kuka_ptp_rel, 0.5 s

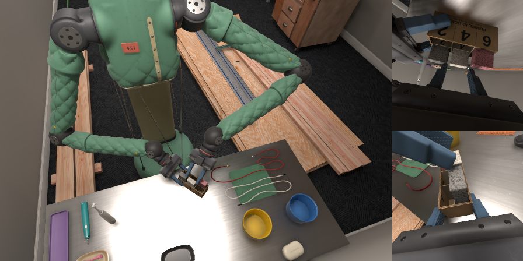R joints 10 30 -55 121 -2 -47 -148, 571 54 25, 66 53 -53, 62 -78 0, 53. L joints 53 55 -88 127 -154 36 -141, 609 82 110, 47 -61 -64, 79 61 1, 47. Torso joints 864. Camera 980 -30 1063, -53 17 -83, 30 95 1

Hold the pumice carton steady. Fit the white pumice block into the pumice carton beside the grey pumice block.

R: GRIP(48.2)
L: PTP_REL {A1 3.11, A2 4.73, A3 0.50, A4 5.73, A5 4.21, A6 1.51, A7 -0.99}
L: GRIP(47.0)
